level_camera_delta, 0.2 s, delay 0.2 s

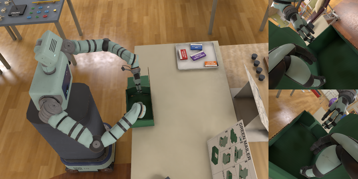R -115 1396 844, 0 100 0, 8 0 100, 43, tips 13 12 105, 18 67 105, 4 67 105. L -122 1387 1018, 4 99 -16, -26 16 95, 40, tips 13 -14 104, 17 -66 105, 4 -69 105. Base. Camera 1519, -9 80 59, 99 11 0

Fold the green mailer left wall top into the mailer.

R500545555501508500500t500500500i500500500m500500500 L479505595509503503502t500503500i500498500m500501500 B500500500
